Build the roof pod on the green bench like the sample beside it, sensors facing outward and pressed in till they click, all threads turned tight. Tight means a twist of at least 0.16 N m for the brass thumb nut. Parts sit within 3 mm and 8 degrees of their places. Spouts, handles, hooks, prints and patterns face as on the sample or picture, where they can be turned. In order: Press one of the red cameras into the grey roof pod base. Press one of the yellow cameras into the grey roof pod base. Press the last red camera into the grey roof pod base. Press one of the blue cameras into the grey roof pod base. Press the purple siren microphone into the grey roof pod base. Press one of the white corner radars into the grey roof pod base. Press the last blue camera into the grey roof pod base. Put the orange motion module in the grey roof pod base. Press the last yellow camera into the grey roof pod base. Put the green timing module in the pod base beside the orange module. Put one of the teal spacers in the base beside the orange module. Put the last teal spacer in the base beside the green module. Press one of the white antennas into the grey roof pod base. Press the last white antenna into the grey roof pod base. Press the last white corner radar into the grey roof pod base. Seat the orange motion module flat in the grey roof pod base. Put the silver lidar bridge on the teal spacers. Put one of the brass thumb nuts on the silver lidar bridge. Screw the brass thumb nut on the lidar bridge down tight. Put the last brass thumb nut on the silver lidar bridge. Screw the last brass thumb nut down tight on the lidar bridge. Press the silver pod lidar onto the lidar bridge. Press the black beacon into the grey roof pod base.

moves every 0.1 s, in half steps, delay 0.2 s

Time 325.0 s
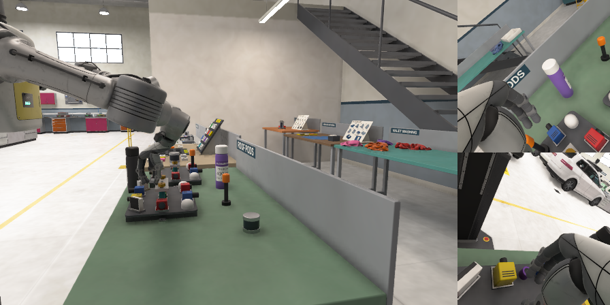C508 R434562500500600500412500547028t516532633i526576635m507576635r489544571e452498406 L434524598500600500400500505045t514480634i526419636m507418636r489457571e324456619

R530500484t498491502
R513500471t499496501
R492498464t500501500
R481498464
R496498478
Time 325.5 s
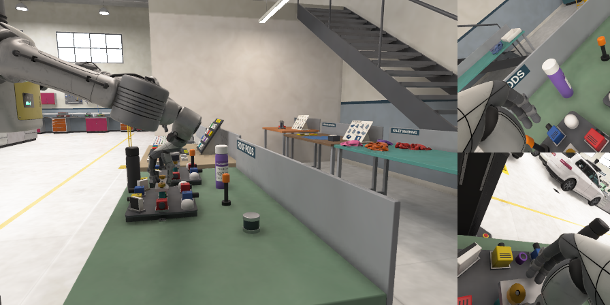C508 R442563499500600500412500547036t514523635i526576635m507576635r489544571e453498405 L434524598500600500400500505045t514480634i526419636m507418636r489457571e324456619

R514500491t501504499
R515500498
Rt500501500
hold
hold
